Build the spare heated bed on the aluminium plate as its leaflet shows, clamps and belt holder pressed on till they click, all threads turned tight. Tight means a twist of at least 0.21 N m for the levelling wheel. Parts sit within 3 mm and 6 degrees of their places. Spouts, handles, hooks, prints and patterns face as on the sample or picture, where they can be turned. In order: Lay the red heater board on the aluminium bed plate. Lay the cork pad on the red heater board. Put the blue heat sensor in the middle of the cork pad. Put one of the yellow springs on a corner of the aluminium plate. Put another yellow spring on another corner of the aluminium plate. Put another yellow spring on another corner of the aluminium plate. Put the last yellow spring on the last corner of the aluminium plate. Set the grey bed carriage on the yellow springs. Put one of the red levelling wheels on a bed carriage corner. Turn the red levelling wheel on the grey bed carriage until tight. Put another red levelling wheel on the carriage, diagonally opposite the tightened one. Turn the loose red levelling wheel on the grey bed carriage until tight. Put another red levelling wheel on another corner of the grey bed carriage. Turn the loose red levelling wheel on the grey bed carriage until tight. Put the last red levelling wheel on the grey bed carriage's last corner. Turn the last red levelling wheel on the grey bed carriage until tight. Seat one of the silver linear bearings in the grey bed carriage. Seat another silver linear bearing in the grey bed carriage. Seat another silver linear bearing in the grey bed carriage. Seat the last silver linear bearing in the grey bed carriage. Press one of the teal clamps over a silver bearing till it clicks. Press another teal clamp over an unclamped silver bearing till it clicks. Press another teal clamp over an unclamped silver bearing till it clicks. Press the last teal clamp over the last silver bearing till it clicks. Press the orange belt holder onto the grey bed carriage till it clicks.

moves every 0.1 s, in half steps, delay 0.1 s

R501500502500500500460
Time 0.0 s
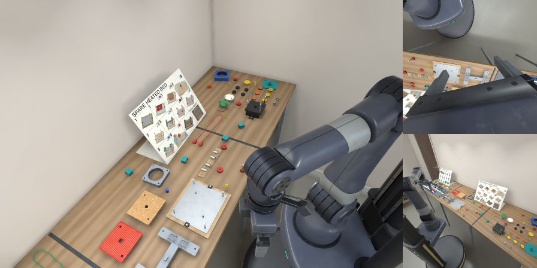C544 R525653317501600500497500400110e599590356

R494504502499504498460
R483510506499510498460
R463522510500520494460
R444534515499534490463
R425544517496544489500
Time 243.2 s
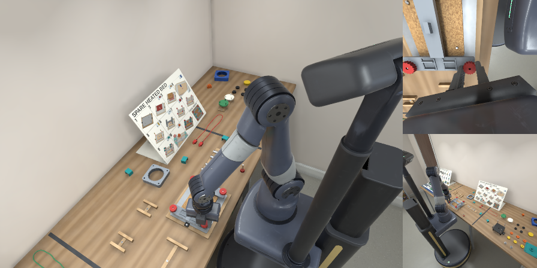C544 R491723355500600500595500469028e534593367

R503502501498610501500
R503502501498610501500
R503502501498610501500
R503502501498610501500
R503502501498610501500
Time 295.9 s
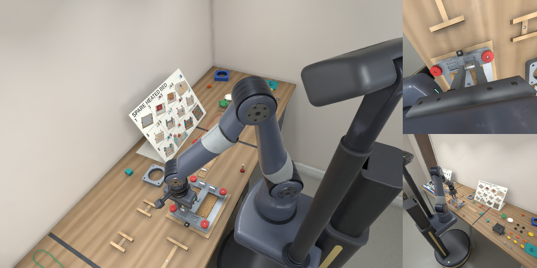C544 R471718367500600500412500548024e526595371

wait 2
R501498502
hold
R501502502
R501506502
R501508502
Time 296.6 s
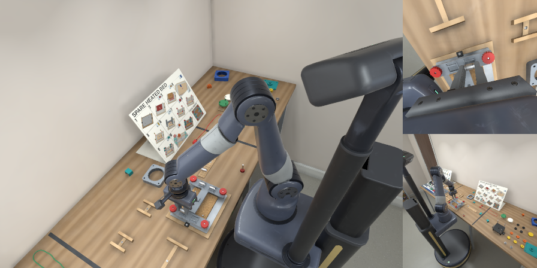C544 R471719367500600500412500548024e525595371

R501510502500502500500
R501510502
R501508502
R501506502
R501506502
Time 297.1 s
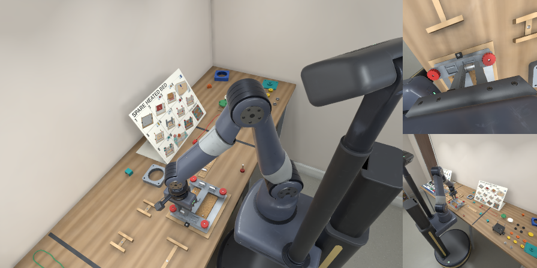C544 R470721367500600500413500549024e523596371

hold
hold
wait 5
R503500503499500498510
R503500503499500498507
hold
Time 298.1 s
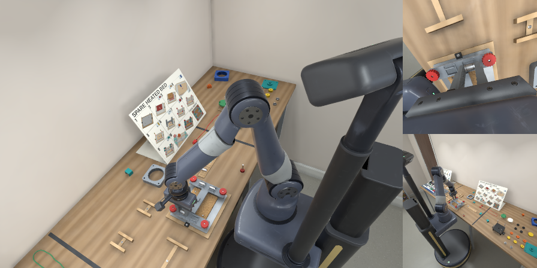C544 R471722367501600500413501549029e522597371

R500498500
R501492502
R502480506
R510470522501498502506
R519466550
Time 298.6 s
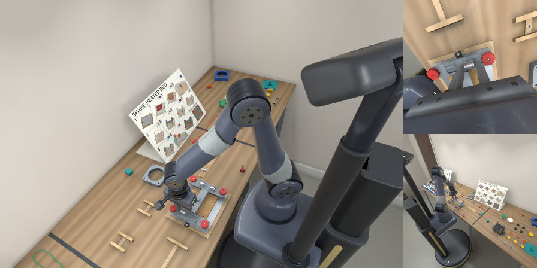C544 R470720368501600500413501549031e524596371

R526474576500498500500
R529484592500498500500
R533494597500498500500
R533498598500496500500
R533500598
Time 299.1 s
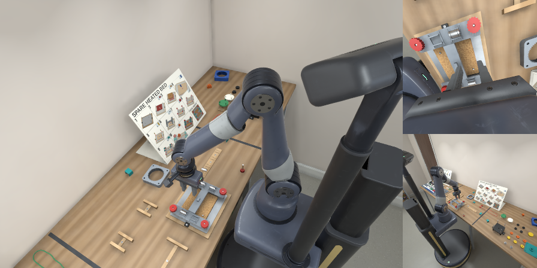C544 R477715387500600499412500547037e533593378

R534500600502498499500
R533504598502496499500
R533508598
R532514593502498499500
R526524582502498499500
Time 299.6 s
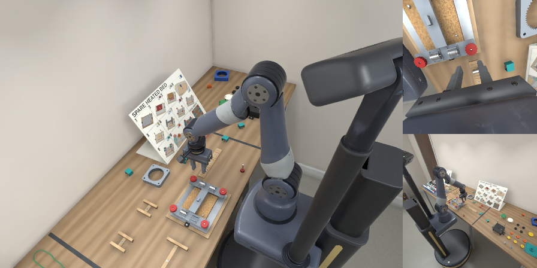C544 R486715413500600499410501544037e535593387

R517530557502498499500
R510532530
R505524513
R501512504
hold
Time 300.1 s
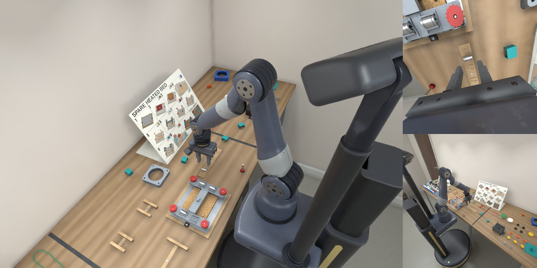C544 R490723427500600499410501543037e530596395

hold
hold
hold
R502508493
R502518487
R501530489
